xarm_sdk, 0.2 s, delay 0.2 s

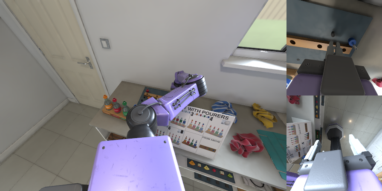R 484 -73 433, 0 0 -100, 0 -100 0, 94. L 403 686 64, 0 0 -100, 92 -38 0, 9. Base. Head 85 46. Camera 57 81 705, 6 69 -72, 100 -9 0
right.set_servo_cartesian([483.6, -72.9, 432.6, -180.0, 0.0, -0.1])
right.set_gripper_position(850)
left.set_servo_cartesian([403.0, 685.9, 63.5, 179.8, -0.1, 67.6])
left.set_gripper_position(84)
base.move(0.0, 0.0, 0.0)
head.move(84.9, 45.7)

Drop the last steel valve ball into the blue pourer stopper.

right.set_servo_cartesian([483.4, -72.9, 432.7, -180.0, 0.0, -0.1])
left.set_servo_cartesian([339.7, 653.2, 125.5, 179.9, 1.8, 70.6])
left.set_gripper_position(2)
base.move(0.1, -0.1, 0.0)
head.move(84.8, 45.7)
